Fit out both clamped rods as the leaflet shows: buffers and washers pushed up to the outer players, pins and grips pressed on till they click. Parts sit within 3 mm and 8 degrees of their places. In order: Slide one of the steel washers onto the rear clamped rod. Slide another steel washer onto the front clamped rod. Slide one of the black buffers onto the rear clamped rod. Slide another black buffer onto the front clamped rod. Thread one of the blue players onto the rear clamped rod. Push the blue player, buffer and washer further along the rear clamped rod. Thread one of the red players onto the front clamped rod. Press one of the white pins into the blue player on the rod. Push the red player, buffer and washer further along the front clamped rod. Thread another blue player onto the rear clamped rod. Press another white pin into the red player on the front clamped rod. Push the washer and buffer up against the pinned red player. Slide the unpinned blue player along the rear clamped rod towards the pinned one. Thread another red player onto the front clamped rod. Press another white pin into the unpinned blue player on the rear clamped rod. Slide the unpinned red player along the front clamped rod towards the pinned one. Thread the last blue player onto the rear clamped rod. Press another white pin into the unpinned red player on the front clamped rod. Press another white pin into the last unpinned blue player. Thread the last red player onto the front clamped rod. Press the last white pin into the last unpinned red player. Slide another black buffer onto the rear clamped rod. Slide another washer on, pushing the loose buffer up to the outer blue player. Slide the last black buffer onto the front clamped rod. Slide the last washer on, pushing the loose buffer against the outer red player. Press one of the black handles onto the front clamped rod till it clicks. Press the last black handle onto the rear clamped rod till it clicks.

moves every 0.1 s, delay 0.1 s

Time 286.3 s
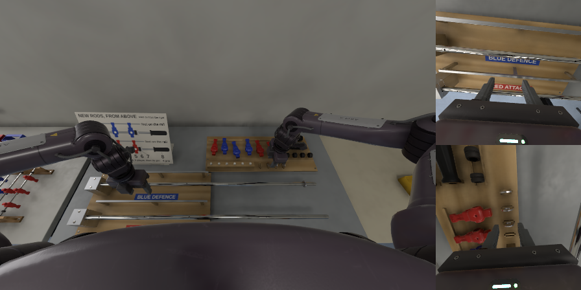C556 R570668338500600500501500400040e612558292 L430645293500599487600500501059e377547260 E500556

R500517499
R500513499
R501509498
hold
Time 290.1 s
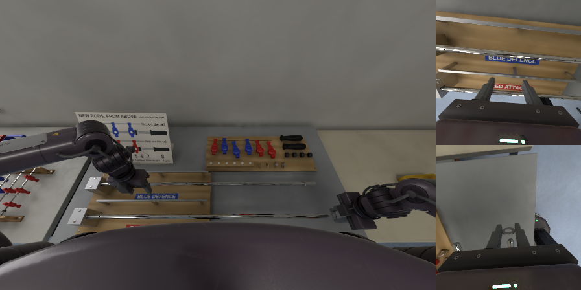C555 R617659276500600500501500400027e632550214 L429645294500599487600500501059e377547262 E500556

hold
hold
R500499499
hold
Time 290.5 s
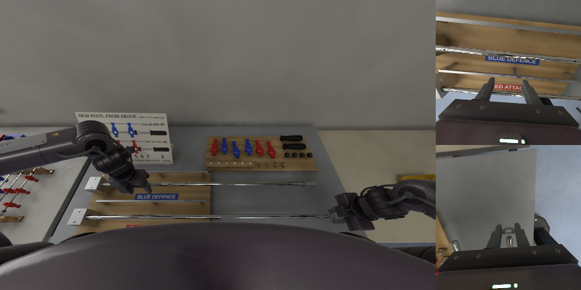C555 R616659275500600500501500400027e632550214 L429645294500599487600500501059e376547261 E500556

hold
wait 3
R495499499
R491499499
R491499499
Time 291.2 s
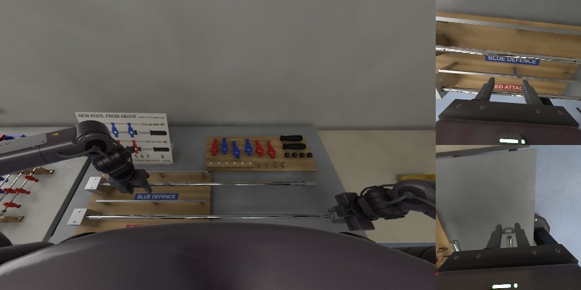C555 R615659275500600500501500400027e632550215 L429645294500599487600500501059e376547261 E500556

R492499500e501503502
R494499499
R495499499
R493500499
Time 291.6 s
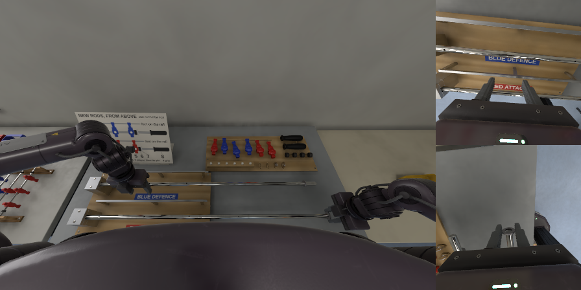C555 R612659275500600500501500400027e632551215 L429645294500599487600500501059e377547261 E500556

R489500499
R482499499
R477499499
R477499499
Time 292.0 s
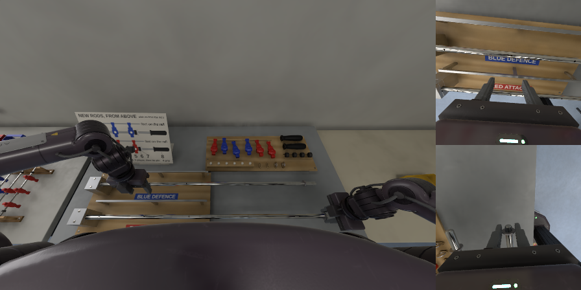C555 R606659275500600500501500400027e633551218 L429645294500599487600500501059e376547261 E500556

R481499499
R489499499
hold
hold
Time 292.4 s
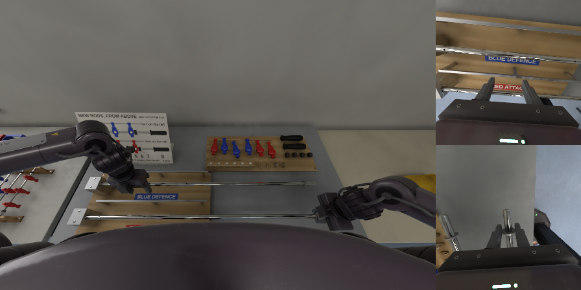C556 R599659275500600500501500400027e634551221 L429645294500599487600500501059e377547261 E500556

hold
R500499499500500500513
hold
hold
hold
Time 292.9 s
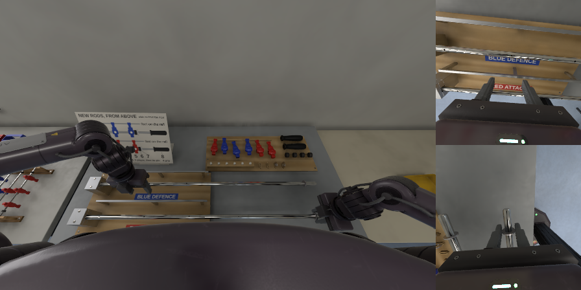C555 R600659275500600500501500400033e634551221 L429645294500599487600500501059e377547261 E500556

hold
hold
R500494500
R500484500
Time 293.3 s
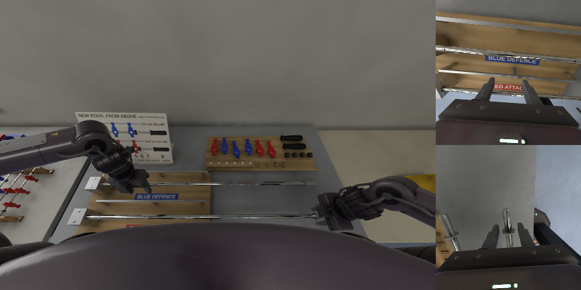C555 R600658275500600500501500400040e633551221 L429645294500599487600500501059e377547261 E500556

R501477504
R505474512
R510480525
R514491538
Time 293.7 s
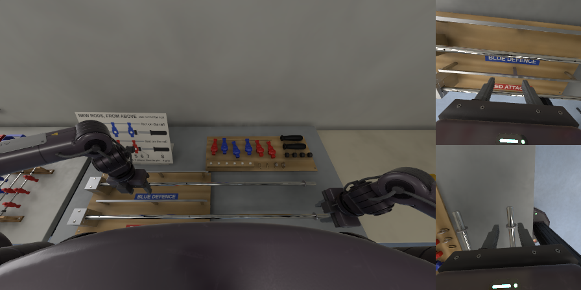C555 R602648282500600500501500400040e634551222 L430645294500599487600500501059e377547262 E500556

R516498547
R518500549
R518500547
R518500546
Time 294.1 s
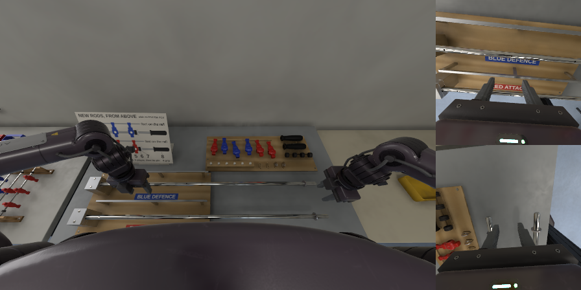C556 R608648300500600499501499400040e635550239 L429645294500599487600500501059e376547261 E500556

R517501546
R517503547e494498544
R517505548e491496546
R517508548
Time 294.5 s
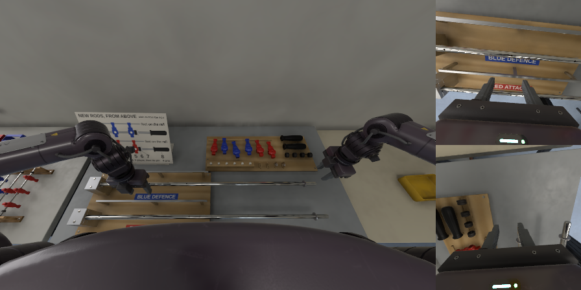C556 R616650321499600499501499400040e633550259 L429645294500599487600500501059e376548261 E500556

R517512546
R517515544
R516517542
R515519539
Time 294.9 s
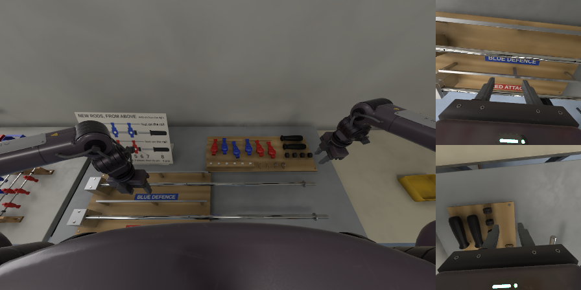C556 R624655342499600499501499400040e624553278 L429645293500599487600500501059e376547261 E500556

R511521530501500499500
R506521516
R503515505
R501506499
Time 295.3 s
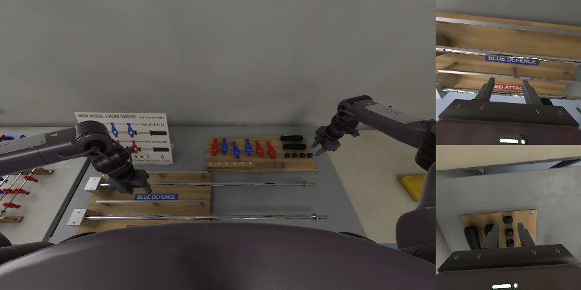C556 R628664352500600499501499400040e615559288 L429645293500599487600500501059e376547260 E500556

hold
hold
hold
R500507498
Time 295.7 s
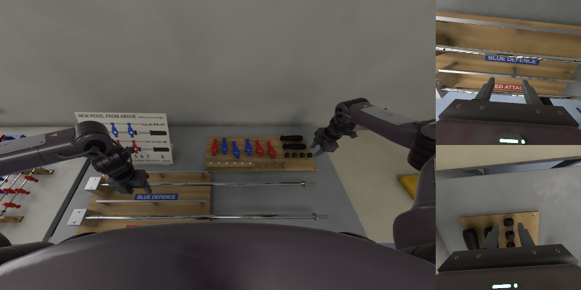C556 R628665353500600500501500400040e615559288 L429645293500599487600500501059e376547261 E500556

R500514497
R500518497
R500518498
R500514498
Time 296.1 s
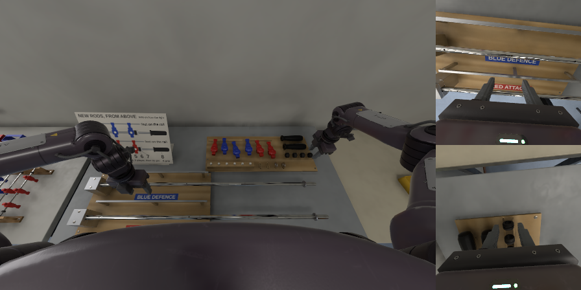C556 R628672352500600500501500400040e612564290 L429645293500599487600500501059e376547260 E500556

R500509499
hold
hold
hold
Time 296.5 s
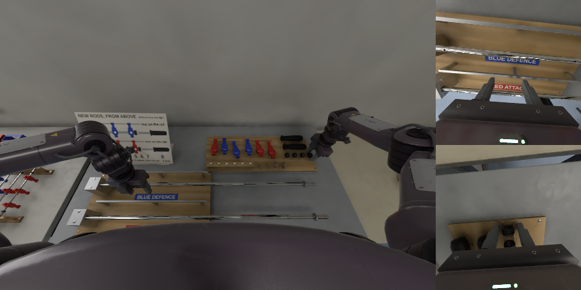C556 R628676352500600500501500400040e611566290 L429645293500599487600500501059e376547260 E500556

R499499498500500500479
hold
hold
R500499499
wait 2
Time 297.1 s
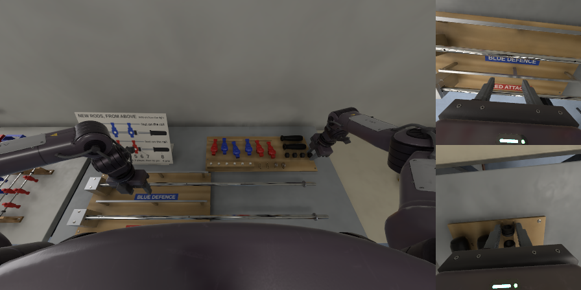C556 R628676352500600500501500400027e611566291 L429645293500599487600500501059e376547260 E500556

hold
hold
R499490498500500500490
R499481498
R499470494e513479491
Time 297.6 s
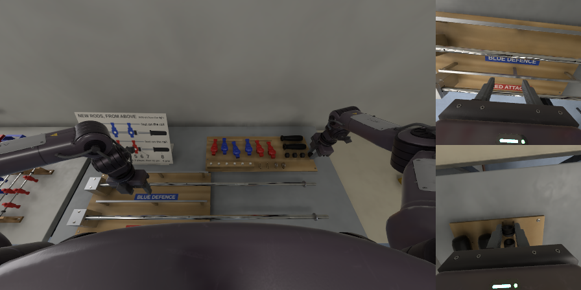C556 R628672352500600500501500400027e613563289 L429645293500599487600500501059e376547260 E500556

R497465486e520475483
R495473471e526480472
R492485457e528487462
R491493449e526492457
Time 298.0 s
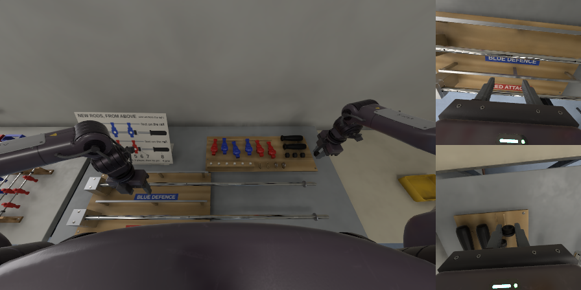C556 R626660341501600500501500400027e625554276 L429645293500599487600500501059e376547260 E500556

R489496447e521493456
R488499446
R488499448
R488499455
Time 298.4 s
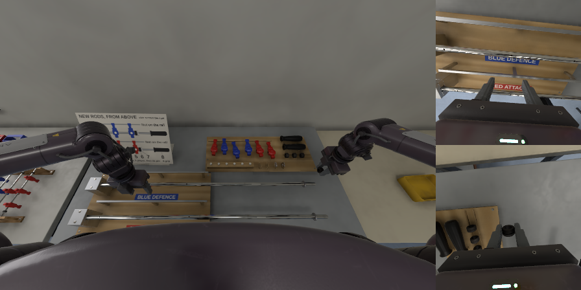C556 R621661318500600500501500400026e633552256 L429646293500599487600500501059e376548261 E500556

R488499464
R488500477
R489500490
R493499497500500500500
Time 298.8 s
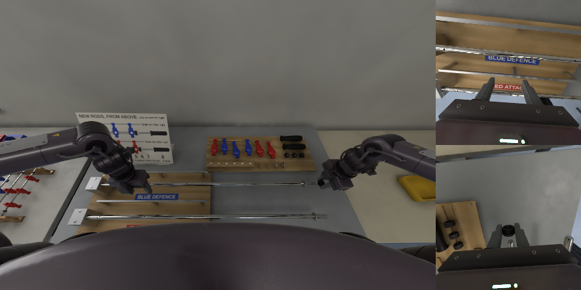C555 R617661308500600500501500400026e635552248 L429646294500599487600500501059e377548262 E500556

hold
hold
hold
R495499499
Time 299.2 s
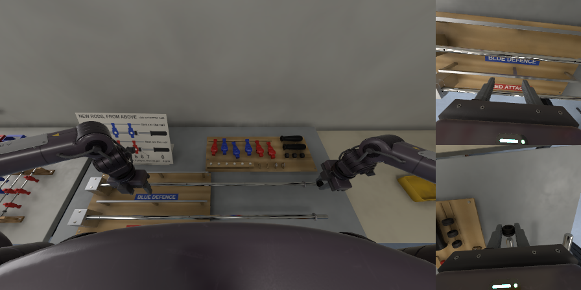C556 R616661308500600500501500400026e635552247 L429646294500599487600500501059e377548261 E500556

R490499499
R490500499
R493500499
R495499499
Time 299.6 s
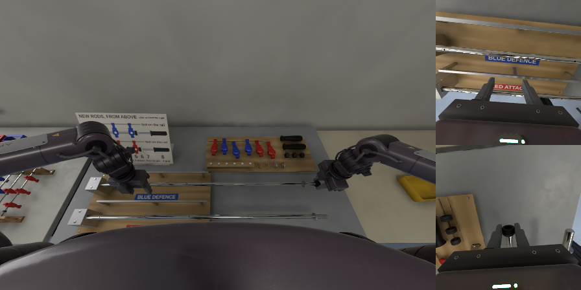C556 R613661308500600500501500400026e635552248 L429646294500599487600500501059e377548261 E500556

R495499499
R491499499
R485499499
R482499499
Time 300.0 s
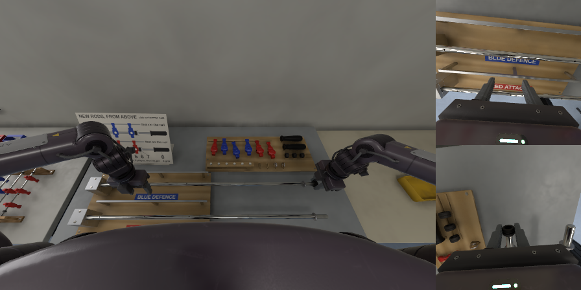C556 R609661308500600500501500400026e634552250 L429646294500599487600500501059e376548261 E500556

R482499499
R489499499
hold
hold
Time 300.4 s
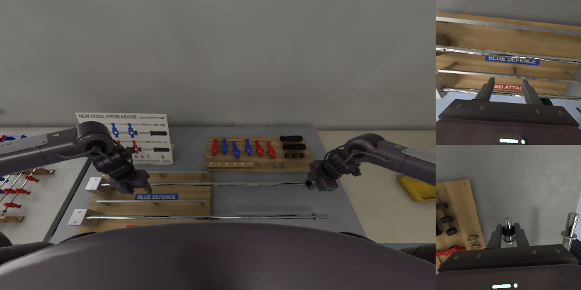C556 R604661307500600500501500400026e634553252 L430646294500599487600500501059e377548261 E500556

R500500499
R499500499500500500516
hold
hold
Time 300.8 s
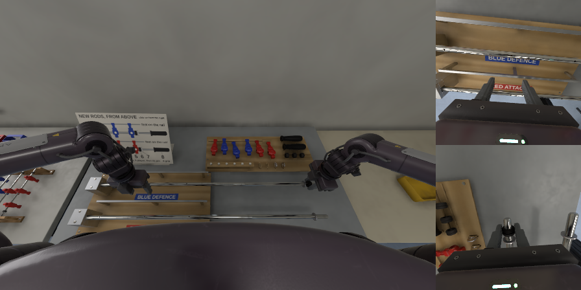C556 R604661307500600500501500400029e634553252 L429646294500599487600500501059e377548261 E500556

R500499499
hold
hold
R500498499
R500489499
